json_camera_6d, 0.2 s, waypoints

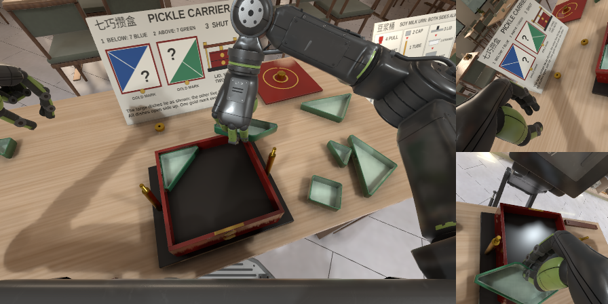R 32 -40 455, 5 45 89, -32 85 -42, 0, tips 15 39 124, 24 53 126, 5 53 125, -10 43 56, -22 42 51. L -368 -67 386, 1 58 82, -37 76 -53, 18, tips 15 -30 124, 24 -63 125, 7 -64 125, -10 -40 66, -22 -40 59. Base. Head 0 55. Camera 498, 0 -57 -82
{"right": {"position": [0.032, -0.040, 0.455], "rotation": [0.947, 0.259, -0.191, -0.317, 0.852, -0.416], "gripper": 0.000, "thumb": [0.015, 0.039, 0.124], "index": [0.024, 0.053, 0.126], "middle": [0.005, 0.053, 0.125], "ring": [-0.010, 0.043, 0.056], "little": [-0.022, 0.042, 0.051]}, "left": {"position": [-0.368, -0.067, 0.386], "rotation": [0.928, 0.302, -0.219, -0.373, 0.759, -0.534], "gripper": 0.018, "thumb": [0.015, -0.030, 0.124], "index": [0.024, -0.063, 0.125], "middle": [0.007, -0.064, 0.125], "ring": [-0.010, -0.040, 0.066], "little": [-0.022, -0.040, 0.059]}, "base": [0.000, 0.000, 0.000], "head": [0.000, 0.961]}

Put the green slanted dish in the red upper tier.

{"right": {"position": [0.008, -0.030, 0.451], "rotation": [0.998, 0.048, -0.045, -0.063, 0.893, -0.445], "gripper": 0.000, "thumb": [0.017, 0.054, 0.118], "index": [0.022, 0.044, 0.123], "middle": [0.005, 0.047, 0.122], "ring": [-0.010, 0.044, 0.055], "little": [-0.022, 0.042, 0.052]}, "left": {"position": [-0.368, -0.067, 0.385], "rotation": [0.928, 0.302, -0.219, -0.373, 0.759, -0.534], "gripper": 0.018, "thumb": [0.015, -0.030, 0.125], "index": [0.024, -0.063, 0.125], "middle": [0.007, -0.064, 0.125], "ring": [-0.010, -0.040, 0.065], "little": [-0.021, -0.039, 0.059]}, "base": [0.000, 0.000, 0.000], "head": [0.000, 0.960]}
